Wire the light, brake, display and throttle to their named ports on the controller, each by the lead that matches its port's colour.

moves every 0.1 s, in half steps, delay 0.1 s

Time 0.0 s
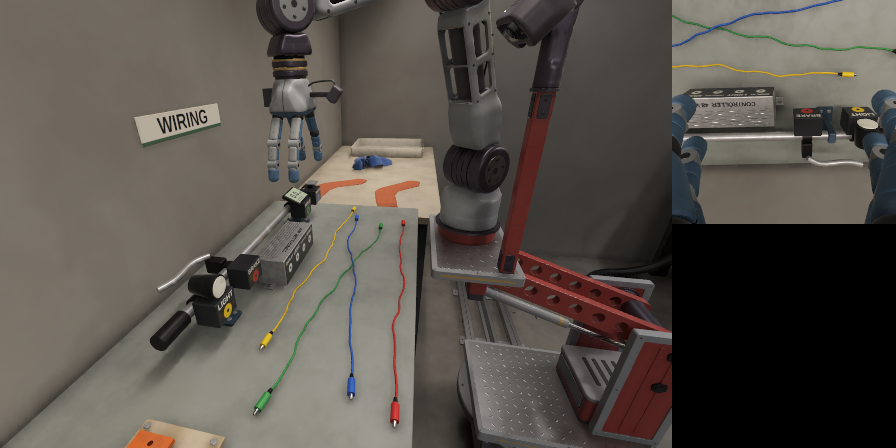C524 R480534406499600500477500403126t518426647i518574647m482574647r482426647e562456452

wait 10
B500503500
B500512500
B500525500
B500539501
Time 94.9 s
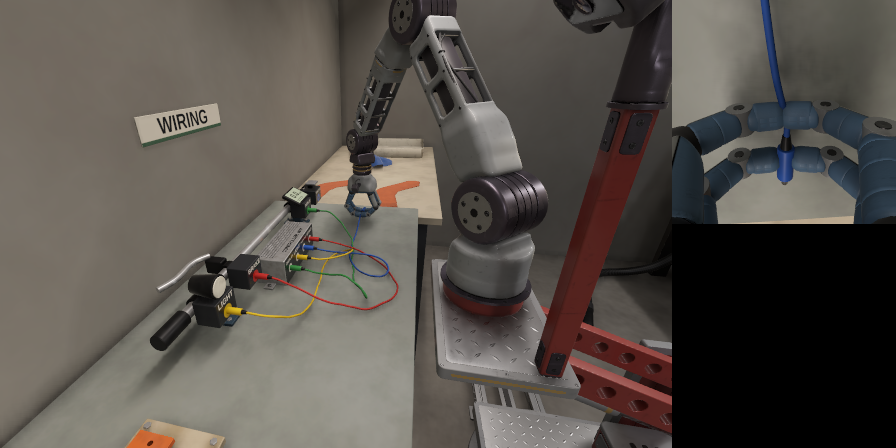C524 R518606507501600501404500527000t518495628i518504628m482511628r482490628e546471453

R498472501500444500500
R498474501500442500500i500470473m500468475
R498474501498442501500
R498474501498444501500r500531475
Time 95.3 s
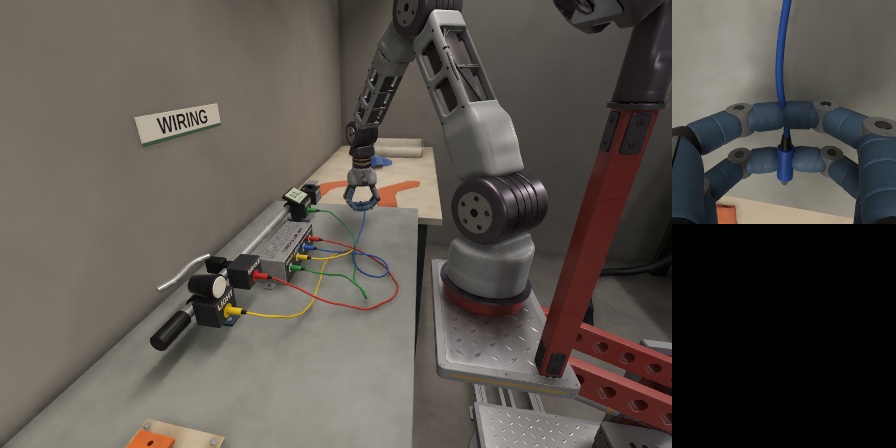C524 R518601507500600501401500489000t518495628i518504628m482511628r482490628e547468450

R498476501500444500500
R498476501500442500500
R496476501500442500500
R495476504500442500500m500468474r500531474
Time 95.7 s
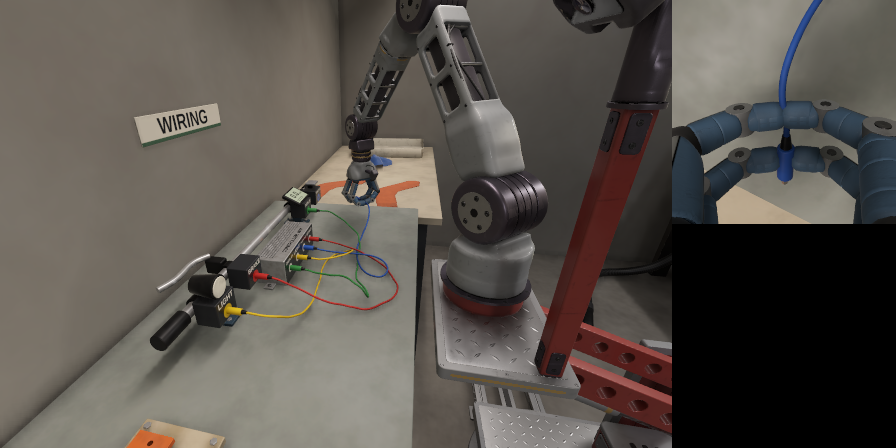C524 R517596507500600500413501451000t518495628i518504628m482511628r482490628e549466447

R492476502500442500500
R491476505498442501500
R489476504498442501500
R483480507500442500500i500470472
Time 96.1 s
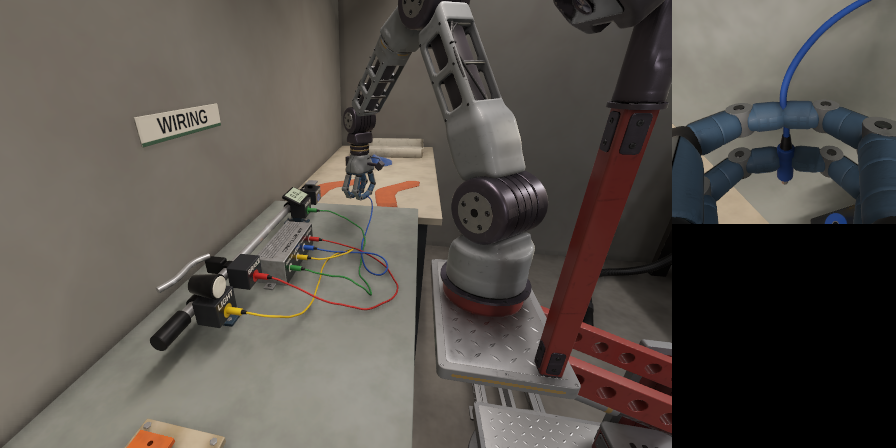C524 R516591508500600500439500421000t518495628i518504628m482511628r482490628e549465445

R478482509500444500500
R464490518500452500500
R447502523500462500500
R436524524500478500500
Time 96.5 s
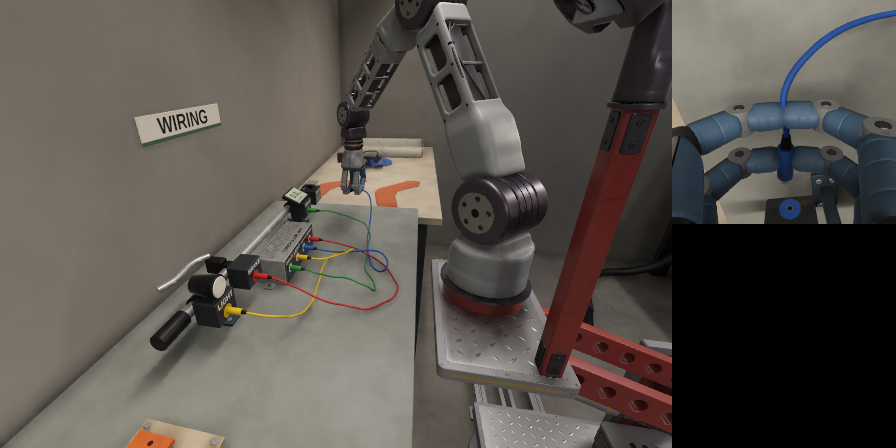C524 R510588511500600500471500404000t518495628i518504628m482511628r482490628e548466445

R436538522
R451540518
R466534511
R483520505
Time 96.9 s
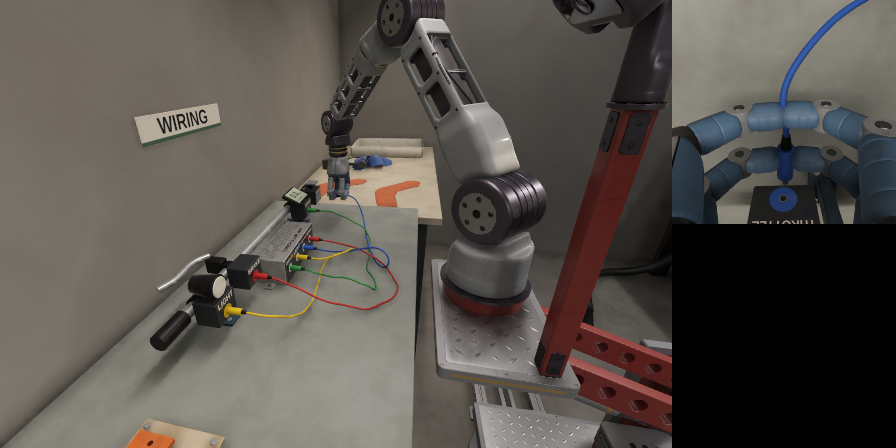C524 R499595514501600500477500403000t518495628i518504628m482511628r482490628e540472452

hold
hold
hold
R492498502501498502500
R483498505501496502500
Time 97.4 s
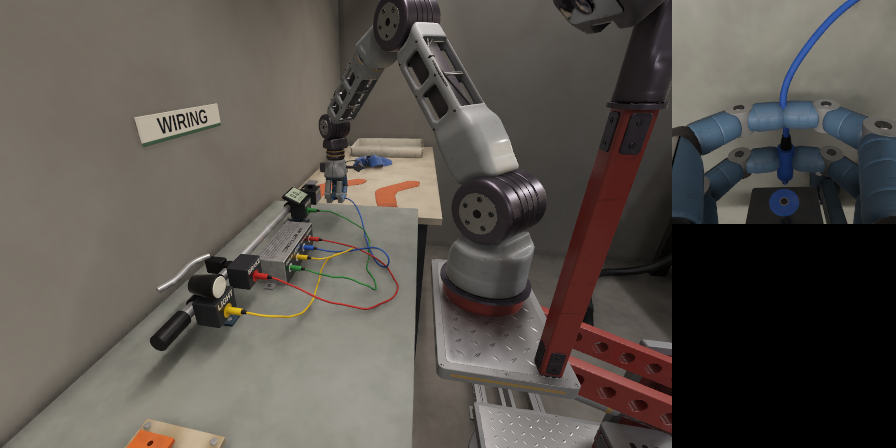C524 R497596515500600500477500403000t518495628i518505629m482511628r482490628e538474453

R477500507500496500500
R477500507500496500500
R477500507
R479500507
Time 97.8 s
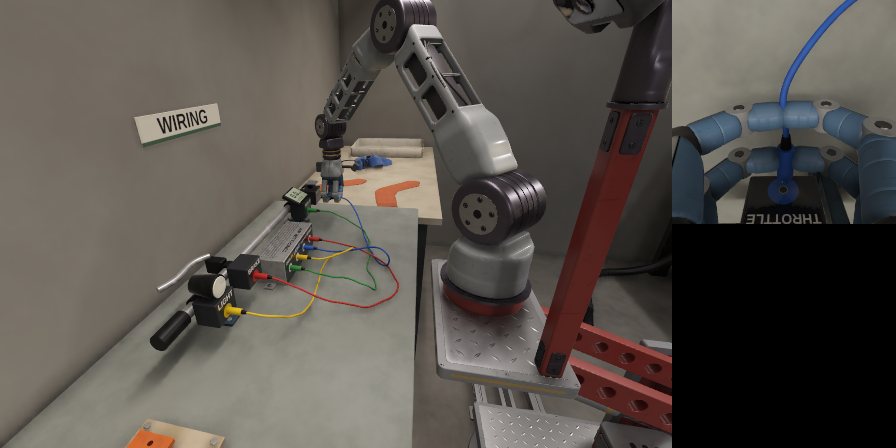C524 R493596516500600500479500402000t518495628i518505629m482511628r482490628e536475454

R481500506
R480498504
R477500505
R475500506500500500500
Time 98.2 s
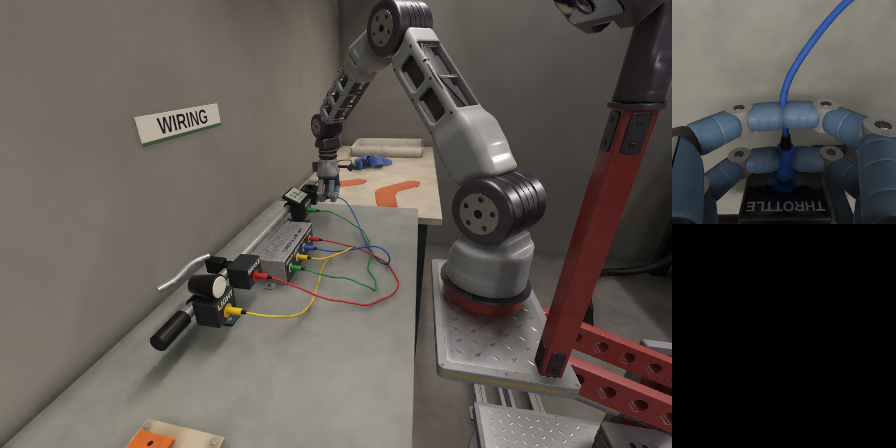C524 R491596517500600500480500402000t518495628i518504629m482511628r482490628e534477455

hold
R480498504
hold
hold
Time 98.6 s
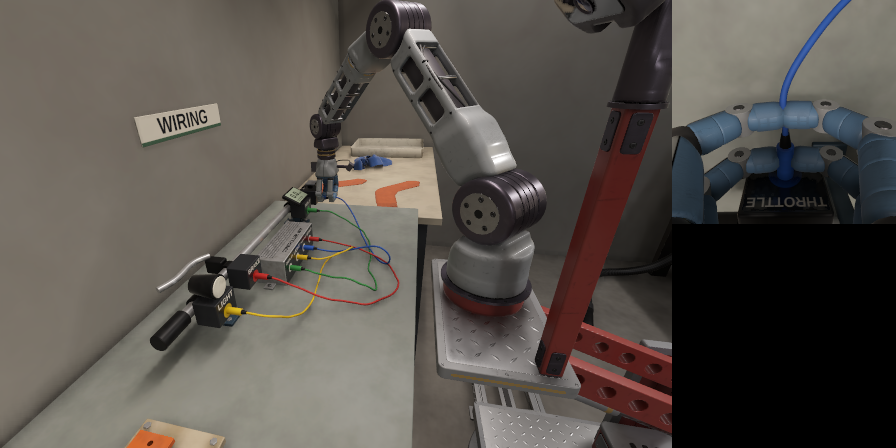C524 R490596517500600500480500402000t518495628i518504629m482511628r482490628e534477455

R492498502
R502498499
R504498499
hold
hold
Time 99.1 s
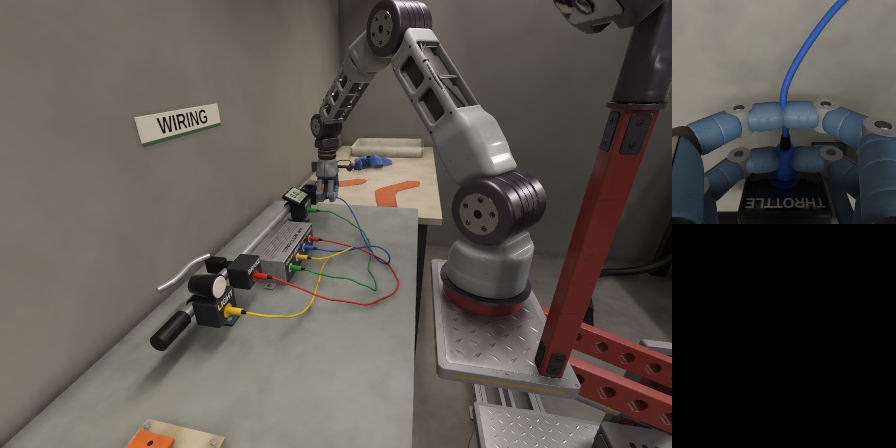C524 R490596517499600500480500402000t518495628i518504629m482511628r482490629e534477455

R497500499i500470473m500469475
Rt500513490i500478482m500476483r500524483
R497500499t500499499i500496496m500492496r500508496
Rt500489503i500511502m500505502r500495502
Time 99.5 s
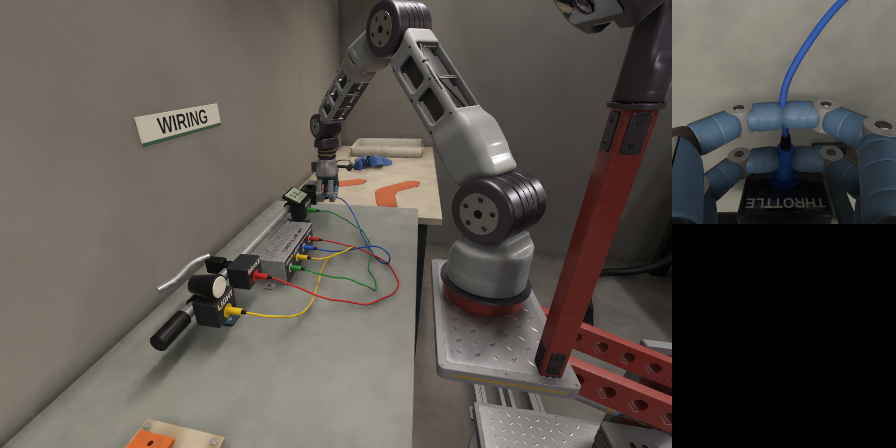C524 R490596517500600500479500402000t518495628i518504629m482511629r482490629e534477455

R497500499t500487503i500514502m500507502r500493502
Rt500488503i500514501m500507502r500493501
Rt500495501i500507501m500504501
Rt500500499i500501500m500501500r500499500
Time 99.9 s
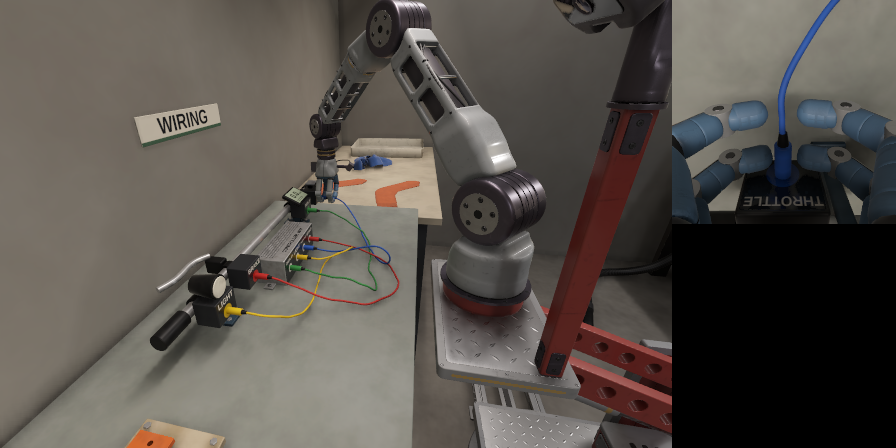C524 R490596517500600500480500402021t518481631i518518631m482518631r482482631e534477455

Rt500501500i500500499m500501500r500499500
R500498500t500497500i500503500m500504500r500496500
R500492500t500493500i500507500m500508500r500493500
R500486500t500490501i500510500m500510500r500490500
R508476498t500491501i500509500m500509500r500491500
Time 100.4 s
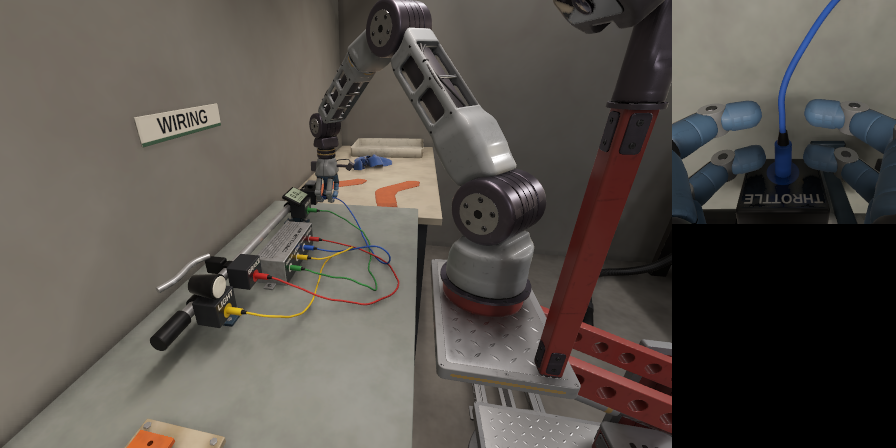C524 R490595517500600500480500402031t518476631i518523631m482523631r482477631e534477455

R525466494
R547452489t500498499
R567440485
R576432482
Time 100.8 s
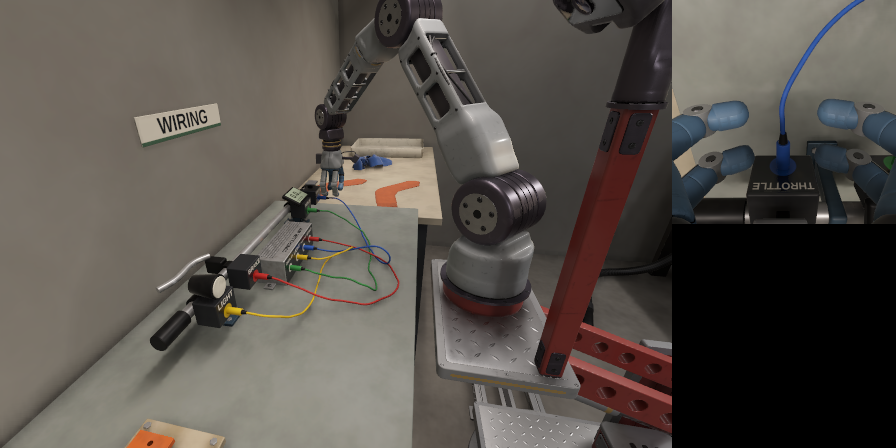C524 R496588516500600500480500402045t518469631i518530631m482531631r482469631e538472451

R576430482
R568438483
R555450487
R539466492
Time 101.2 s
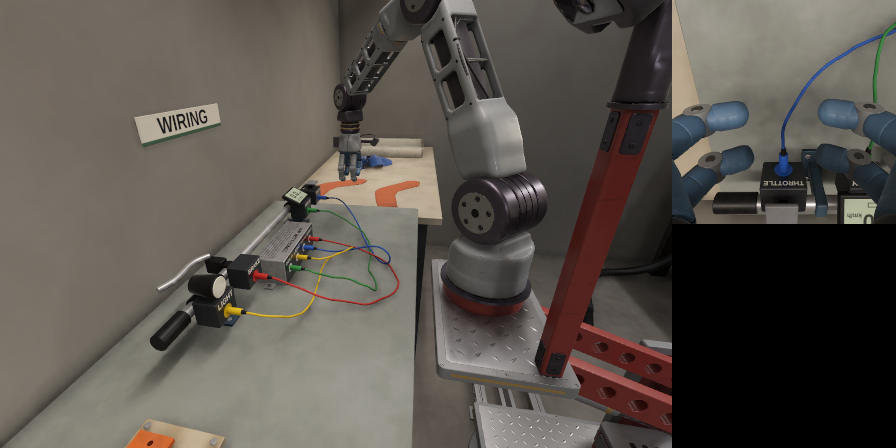C524 R510574512499600501480500402045t518469630i518531631m482531631r482469631e549463442

R520484496
hold
hold
hold
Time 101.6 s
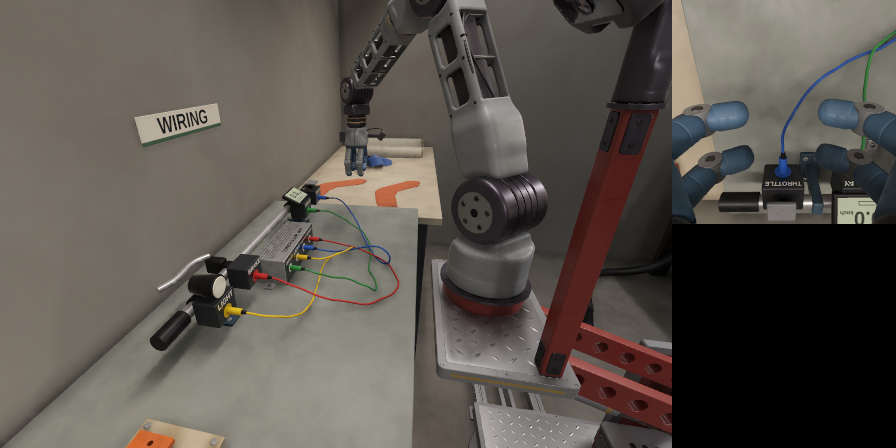C524 R514571511500600500480500402045t518469630i518531631m482531631r482469631e553461439

hold
hold
hold
hold
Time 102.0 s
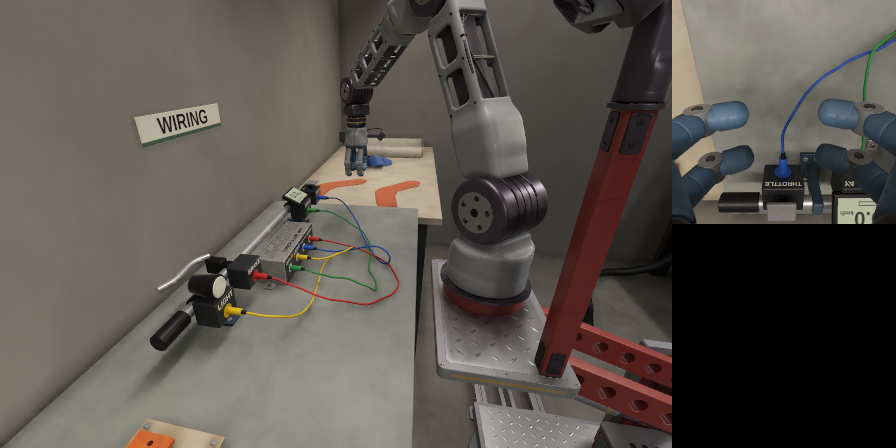C524 R514571511500600500480500402045t518469630i518531631m482531631r482469631e553461439

hold
hold
hold
hold
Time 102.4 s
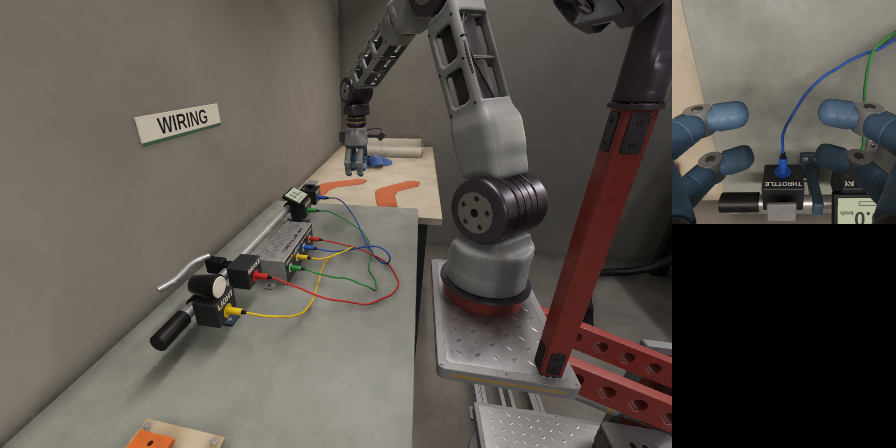C524 R514571511500600500480500402045t518469630i518531631m482531631r482469631e553461439

done
